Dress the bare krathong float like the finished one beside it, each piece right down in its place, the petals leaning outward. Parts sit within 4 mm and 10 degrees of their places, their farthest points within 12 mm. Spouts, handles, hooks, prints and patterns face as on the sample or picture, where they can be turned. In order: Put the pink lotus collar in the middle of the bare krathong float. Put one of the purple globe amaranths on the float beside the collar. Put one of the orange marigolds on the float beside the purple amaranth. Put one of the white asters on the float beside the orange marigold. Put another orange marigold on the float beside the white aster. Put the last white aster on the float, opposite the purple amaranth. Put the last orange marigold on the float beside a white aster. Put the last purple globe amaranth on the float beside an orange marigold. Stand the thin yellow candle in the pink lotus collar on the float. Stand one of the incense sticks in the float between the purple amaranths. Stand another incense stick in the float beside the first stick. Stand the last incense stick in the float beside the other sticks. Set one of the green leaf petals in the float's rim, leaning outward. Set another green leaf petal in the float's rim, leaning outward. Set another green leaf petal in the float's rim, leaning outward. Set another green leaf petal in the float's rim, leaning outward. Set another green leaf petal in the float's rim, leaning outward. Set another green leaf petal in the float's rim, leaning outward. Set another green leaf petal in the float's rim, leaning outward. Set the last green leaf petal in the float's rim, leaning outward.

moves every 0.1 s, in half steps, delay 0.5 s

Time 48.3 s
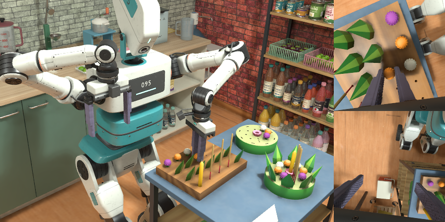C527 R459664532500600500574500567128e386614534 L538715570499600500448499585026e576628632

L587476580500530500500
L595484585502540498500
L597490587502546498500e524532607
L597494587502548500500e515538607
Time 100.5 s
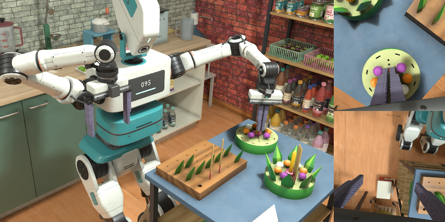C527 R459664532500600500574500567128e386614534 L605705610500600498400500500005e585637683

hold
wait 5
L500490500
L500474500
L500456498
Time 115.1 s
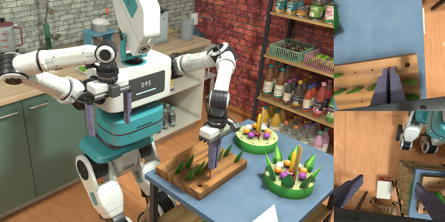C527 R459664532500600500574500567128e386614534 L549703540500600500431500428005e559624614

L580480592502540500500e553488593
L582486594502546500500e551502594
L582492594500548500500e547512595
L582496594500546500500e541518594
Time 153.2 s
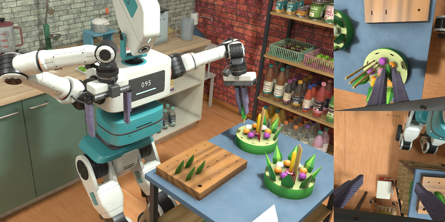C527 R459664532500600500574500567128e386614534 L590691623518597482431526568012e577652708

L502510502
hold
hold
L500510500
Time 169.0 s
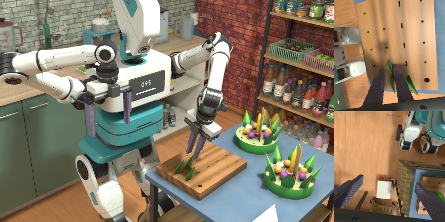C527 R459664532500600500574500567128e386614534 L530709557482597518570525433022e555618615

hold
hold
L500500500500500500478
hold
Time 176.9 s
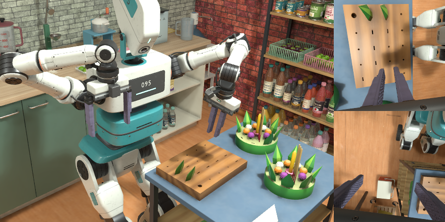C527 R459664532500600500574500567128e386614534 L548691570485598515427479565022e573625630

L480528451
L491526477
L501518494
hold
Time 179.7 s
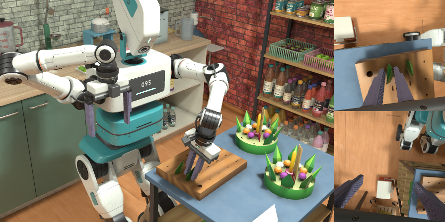C527 R459664532500600500574500567128e386614534 L529715539482597518430475567012e553642601

L502448500
L507440505
L525442524500504500500
L548448545500510500500
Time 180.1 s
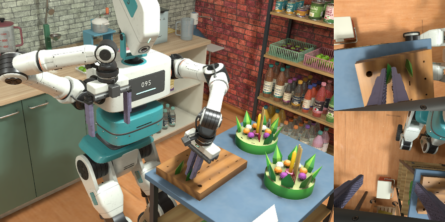C527 R459664532500600500574500567128e386614534 L529712539482597518430475567012e553641601

L571458567500528500500
L587470580502546500500
L595480587502558500500
L598486591502568500500e553486569
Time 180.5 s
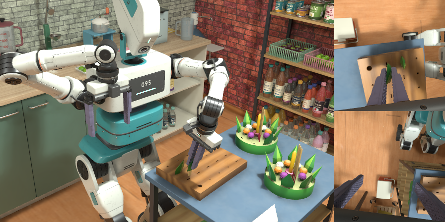C527 R459664532500600500574500567128e386614534 L533700542482597517431475568012e554635604

L600490590502572500500e547488572
L599492588502570500500e546494576
L599496588502570500500e545500581
L599498586502568500500e536494587
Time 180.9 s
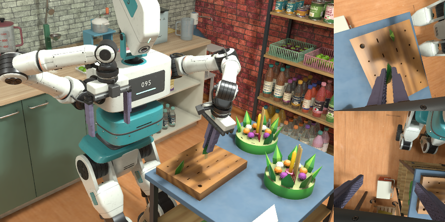C527 R459664532500600500574500567128e386614534 L550694558488597521455476586012e567630618

L597504587502558500500e526490589
L594510583502542500500e524502587
L580518572502524500500e523516573
L563528559502510500500e517520556
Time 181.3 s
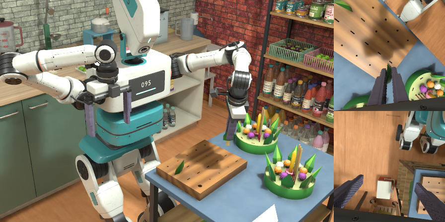C527 R459664532500600500574500567128e386614534 L575692580503597524512476596012e578629636

L540530535
L517528515
L505516503
hold
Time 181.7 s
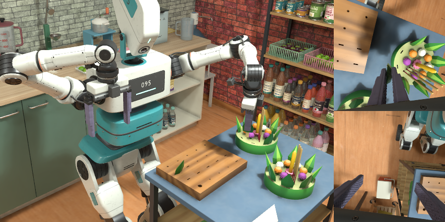C527 R459664532500600500574500567128e386614534 L592694595509597523537476590012e584630655

hold
L500510500
L500520500
L500524500
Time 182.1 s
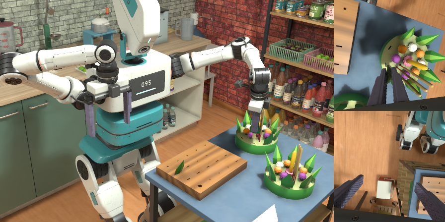C527 R459664532500600500574500567128e386614534 L598700600509597523538475589012e586633659

L500522500
L500520500
L498518500
L498522500
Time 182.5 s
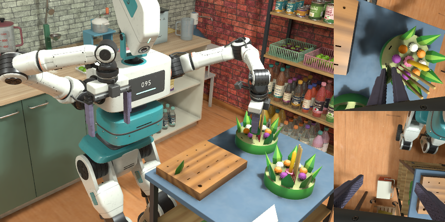C527 R459664532500600500574500567128e386614534 L597702600509597523538475589012e586633659

L500526500
L500530500
L500532500
L500528500
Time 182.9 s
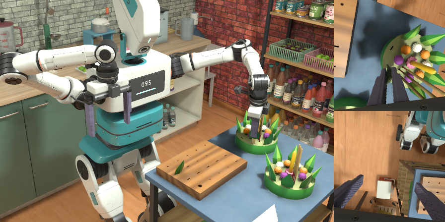C527 R459664532500600500574500567128e386614534 L597707600510597523538475589012e587635659

L500520500
L500508500
L500502500
hold
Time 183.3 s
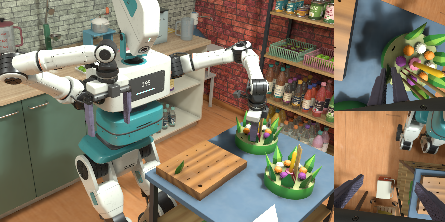C527 R459664532500600500574500567128e386614534 L597712600510597524538474589012e587637659

hold
L500502500498500500510
hold
hold
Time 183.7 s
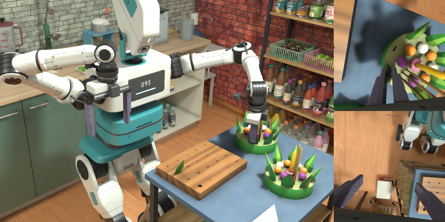C527 R459664532500600500574500567128e386614534 L597712600510597524538474589012e588638659

hold
hold
hold
L500494498
L499480494
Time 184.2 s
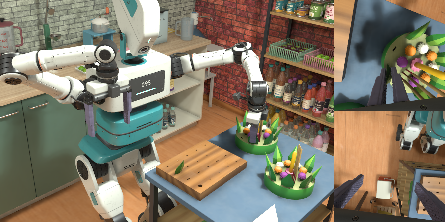C527 R459664532500600500574500567128e386614534 L597712600510597523538475589012e588638659

L494462491
L483446487e489470488
L468438482502496500500
L433442469500486500500
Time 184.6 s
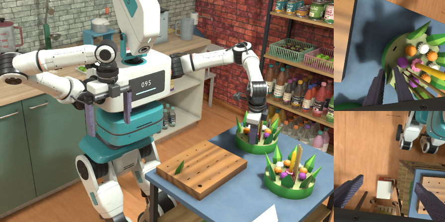C527 R459664532500600500574500567128e386614534 L597713600510597523538475589022e588638659

L400454457500472500500
L385466444500454500500e472468430
L382476430500442500500e465472419
L386484421500436502500e460480414
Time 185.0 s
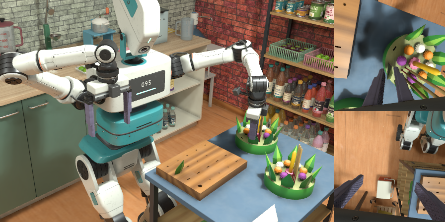C527 R459664532500600500574500567128e386614534 L595703598510597523537475589022e586632657

L391490414500432502500e454486413
L394494409500432500500e451494416
L395498405498432500500e447498419
L399502402498434502500e442502422
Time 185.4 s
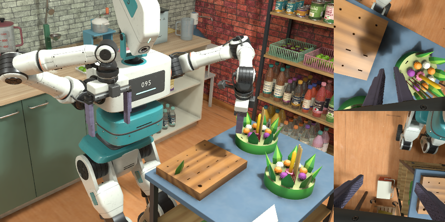C527 R459664532500600500574500567128e386614534 L569693585503597525507475597022e579626643

L403508401498440500500
L411518414498456500500
L425526431496472501500
L451530461496486501500
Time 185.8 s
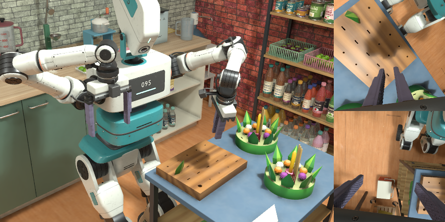C527 R459664532500600500574500567128e386614534 L548691568491597524464474590022e568624623

L476530484
L493518495
hold
hold
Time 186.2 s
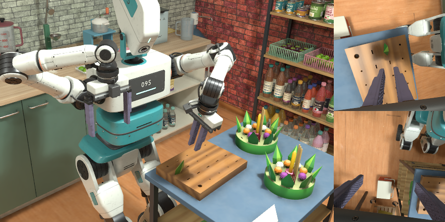C527 R459664532500600500574500567128e386614534 L526695547482597519431474568022e555627608

L500508502500500500500
L498518502
L495536505
L491550508
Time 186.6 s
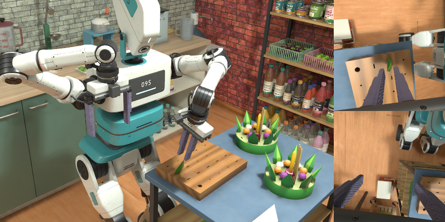C527 R459664532500600500574500567128e386614534 L522699545482597517430475567022e553629606

L490554510
L490552510e506512499
L493538507
L495524505
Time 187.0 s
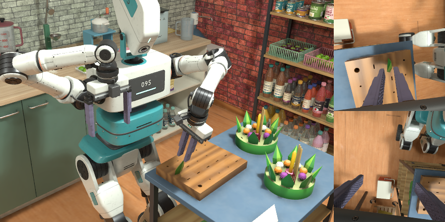C527 R459664532500600500574500567128e386614534 L522701546482597517430475567022e554630606

L498512502
hold
hold
L500498500500500500478
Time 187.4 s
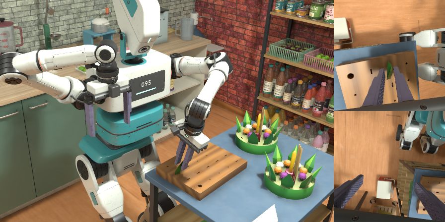C527 R459664532500600500574500567128e386614534 L520713548482597518430475567022e556633606

hold
hold
hold
hold
hold
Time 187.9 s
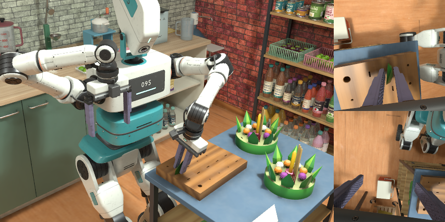C527 R459664532500600500574500567128e386614534 L519715548482597517430475567022e556634606

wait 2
L500498500
L500484500
L500464500
L502448500
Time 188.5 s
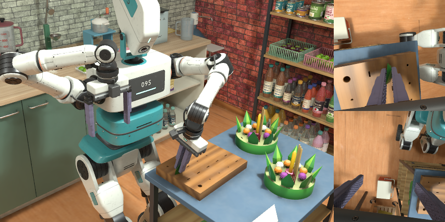C527 R459664532500600500574500567128e386614534 L519715548482597518430475567012e556634606

L507440505500502500500
L526440525500510500500
L549446549500524500500
L571458571500550500500e542474555
L589472586502572500500e547482562
